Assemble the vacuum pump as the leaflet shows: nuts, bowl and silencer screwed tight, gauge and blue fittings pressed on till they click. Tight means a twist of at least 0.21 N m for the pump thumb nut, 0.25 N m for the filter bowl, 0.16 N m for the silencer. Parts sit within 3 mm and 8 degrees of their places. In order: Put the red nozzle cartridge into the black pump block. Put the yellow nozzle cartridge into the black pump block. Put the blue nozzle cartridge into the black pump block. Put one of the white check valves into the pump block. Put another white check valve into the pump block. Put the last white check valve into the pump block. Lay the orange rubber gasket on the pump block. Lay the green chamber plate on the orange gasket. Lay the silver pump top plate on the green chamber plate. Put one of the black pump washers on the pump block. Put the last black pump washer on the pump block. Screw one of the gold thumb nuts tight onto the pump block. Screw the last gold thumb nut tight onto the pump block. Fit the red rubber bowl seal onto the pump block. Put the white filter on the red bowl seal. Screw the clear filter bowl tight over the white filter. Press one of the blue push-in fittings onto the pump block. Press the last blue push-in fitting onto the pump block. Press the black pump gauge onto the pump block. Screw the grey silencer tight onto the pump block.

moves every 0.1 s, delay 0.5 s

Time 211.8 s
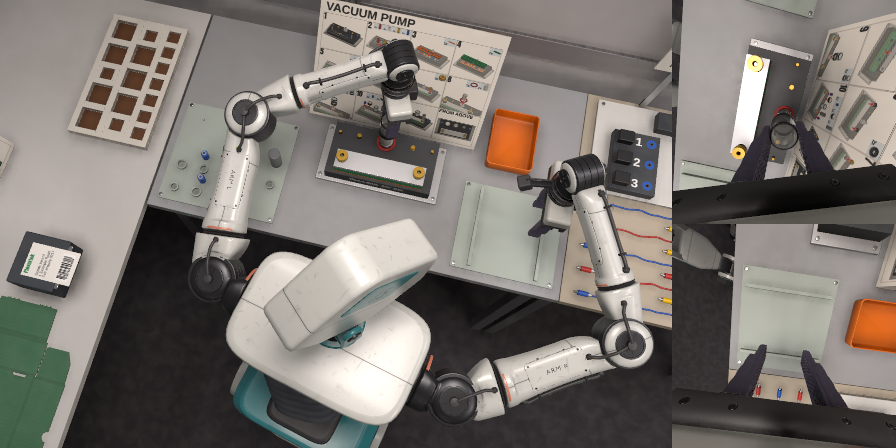C573 R611827358500600500524500597056e627777287 L532823414500600500485500599040e462769392

L500516500
L500516500
L500515500
L500512500
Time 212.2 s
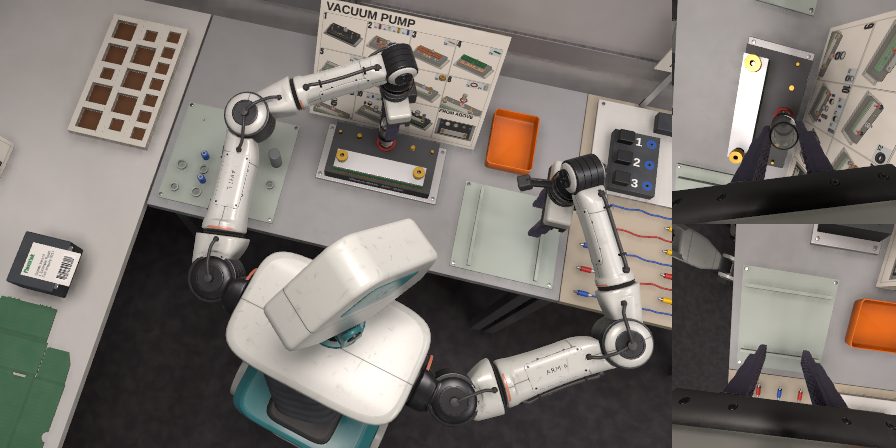C573 R611827358500600500524500597056e627777287 L532827414500600500485500599040e461772392

L500507500
L500502500
hold
hold
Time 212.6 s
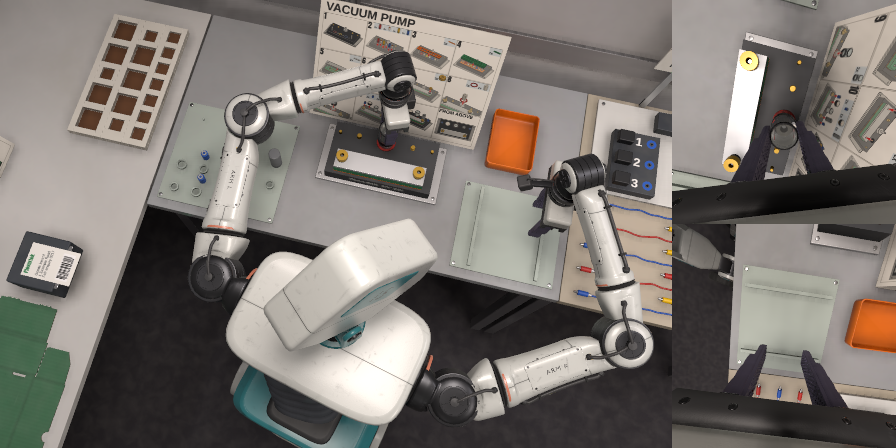C573 R611826358500600500524500597056e627777287 L532834414500600500485500599040e460775393

L500502500500522500500e500499500
L500502500500545500500
L500502500500553500500
L500502500500554500500e499502500
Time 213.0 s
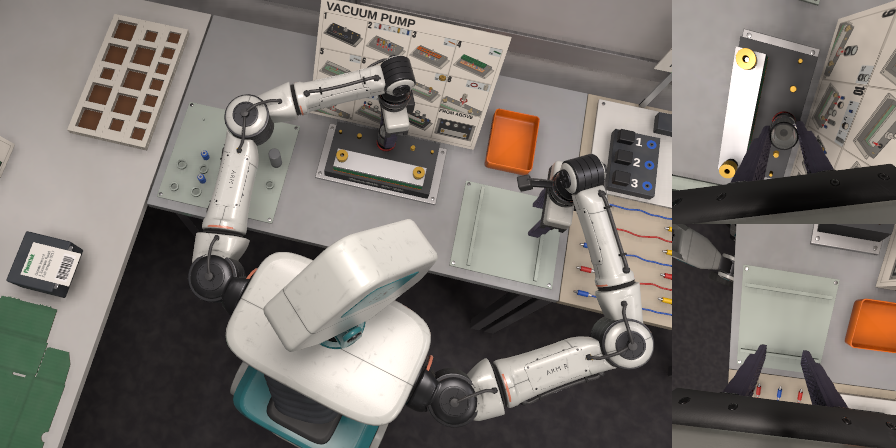C573 R611826358500600500524500597056e627777287 L532837414500600500485500599040e460777393

L500502500500555500500
L500502500500555500500
L500502500500554500500
L500502500500554500500e498501500
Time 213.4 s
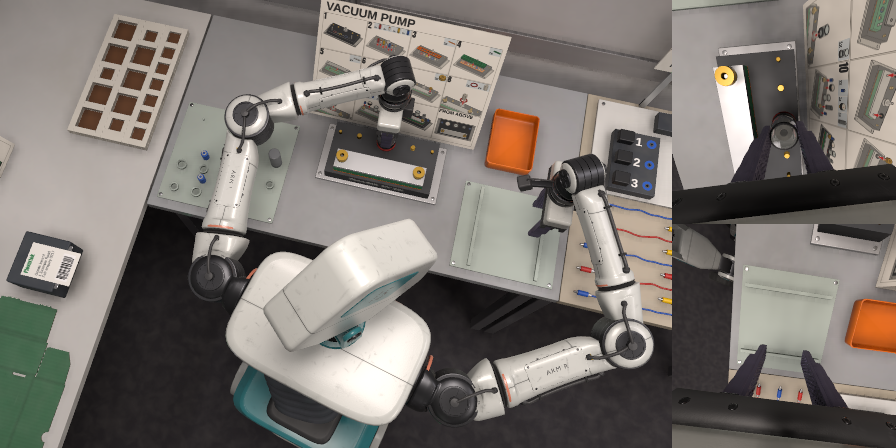C573 R611826358500600500524500597056e627777287 L532837414500600500537500593040e460777394

L500502500500555500500
L500502500500555500500
L500502500500554500500
L500502500500554500500e498500500
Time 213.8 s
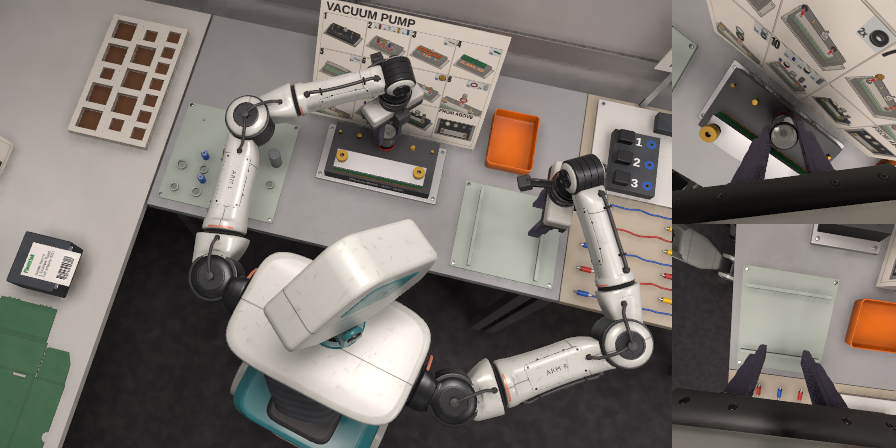C573 R611826358500600500524500597056e627777287 L532837414500600500589500545040e460778394

L500502500500555500500
L500502500500551500510
L500502500500532500509
hold
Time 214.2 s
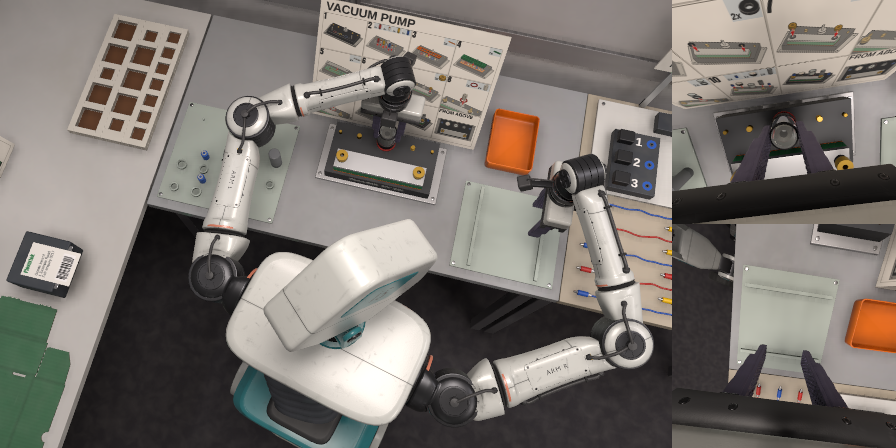C573 R611826358500600500524500597056e627777287 L532837414500600500594500466040e460779394

hold
hold
hold
hold
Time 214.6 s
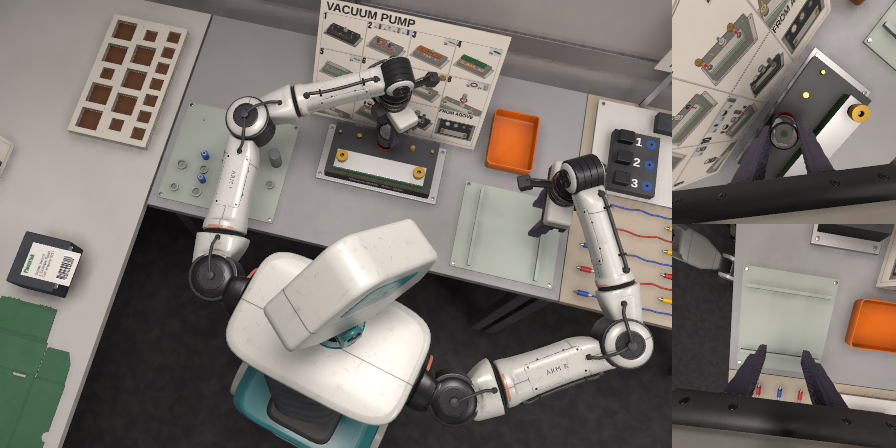C573 R611826358500600500524500597056e627777287 L532837414500600500545500411042e460780394

hold
L500500500500477500500
L500500500500454500500e500495499
L500500500500446500500
L500499500500446500500
L500500500500446500500
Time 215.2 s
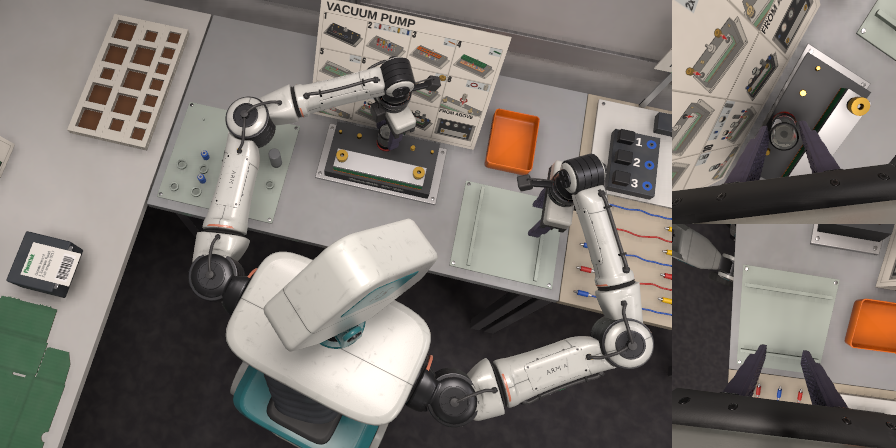C573 R611826358500600500524500597056e627777287 L532837414500600500542500409049e460780394

L500500500500445500500e500498500
L500500500500445500500
L499500500500445500500e500497500
L499500500500445500500
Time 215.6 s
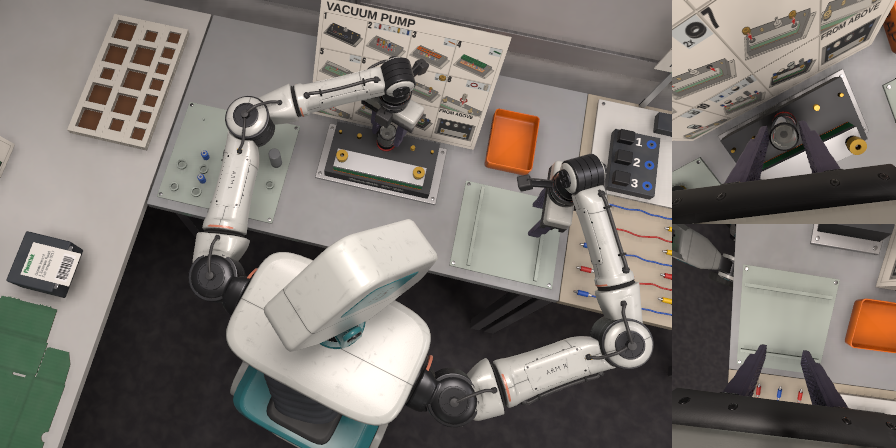C573 R611827358500600500524500597056e627778287 L532837414500600500588500453049e460779394

L500499500500446500500e499495499
L500500500500446500500
L501500500500445500500
L500500500500445500500
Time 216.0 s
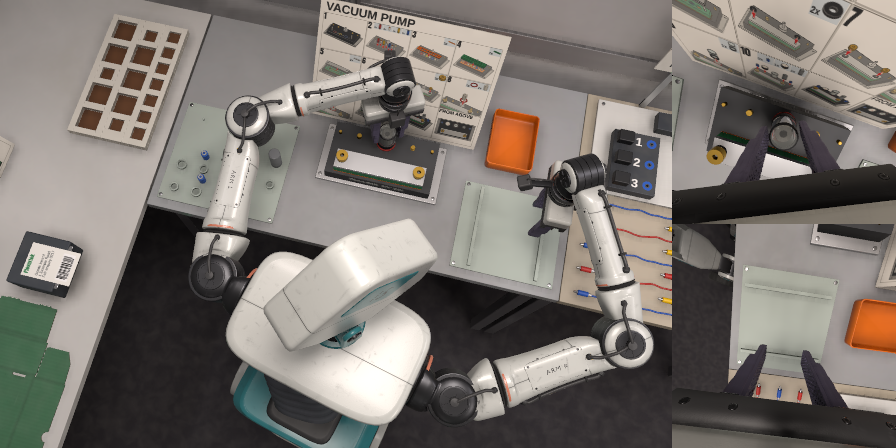C573 R611826358500600500524500597056e627777287 L532837414500600500594500534049e460778394

L500500499500446500500e499495499
L500500499500446500500
L500500500500445500500
L500501500499445500500
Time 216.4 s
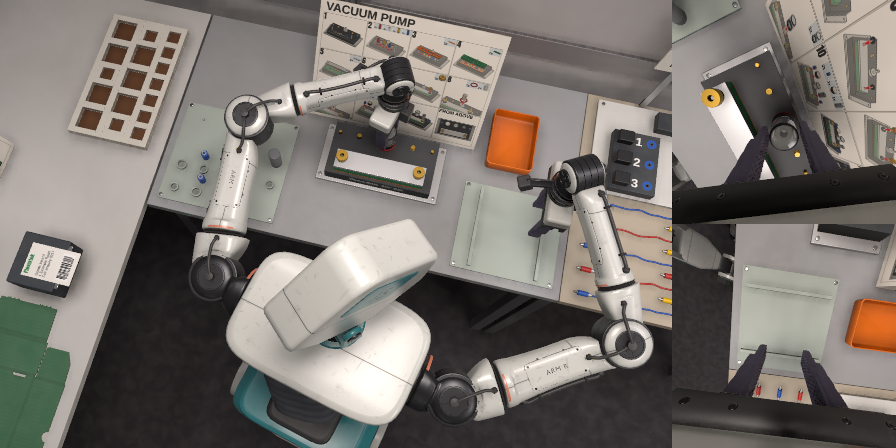C573 R611826358500600500524500597056e627777287 L532837414500600500538500592049e460777394

L500501500499445500500e500495499
L500500500500446500500
L500499500500446500500
L500500500500445500500
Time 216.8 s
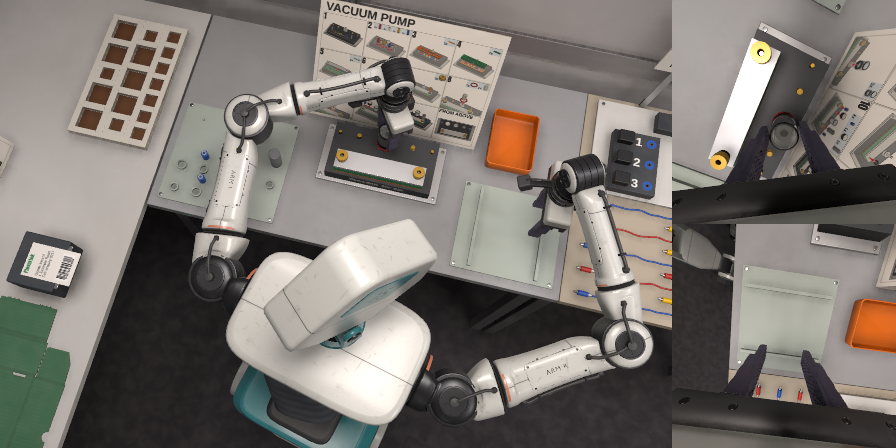C573 R611826358500600500524500597056e627777287 L532837414500600500457500590049e460776393

L500500501500445500500e499495499
L500500500500446500500
L500500500500446500500
L500500500500445500500e500496499
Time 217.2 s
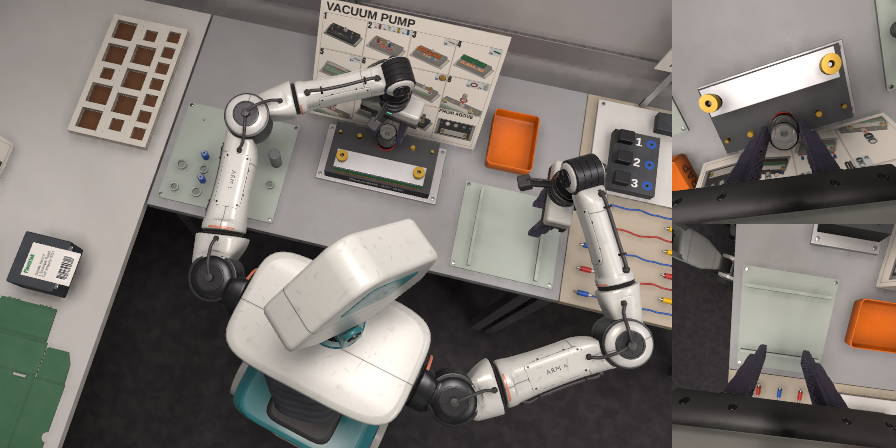C573 R611826358500600500524500597056e627777287 L532837414500600500404500529049e460774393

L500500500500445500500
L500500500500446500500e499493498
L500500500500449500500
L500499500500468500500
